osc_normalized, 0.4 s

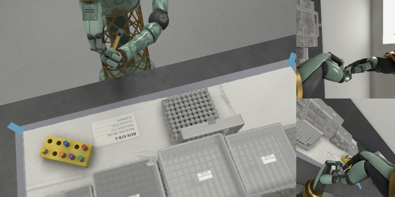R 470 -91 193, 0 0 -100, 95 -31 -1, 8, tips 12 25 105, 13 54 105, 5 36 62. L 482 -105 193, 4 -56 83, -88 -41 -24, 0, tips 14 -36 102, 15 -35 56, 5 -34 51. Camera 891 -72 705, -43 10 -90, 26 97 -2

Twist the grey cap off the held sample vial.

[0.003, -0.006, -0.008, 0.000, 0.000, 0.000, 0.81, 0.000, 0.000, 0.000, 0.000, 0.000, 0.000, 0.000, 0.000, 0.000, 0.000, 0.000, 0.000, 0.000, 0.000, 0.000, 1.00, 0.000, 0.000, 0.000, 0.000, 0.000, 0.000, 0.000, 0.000, 0.000]
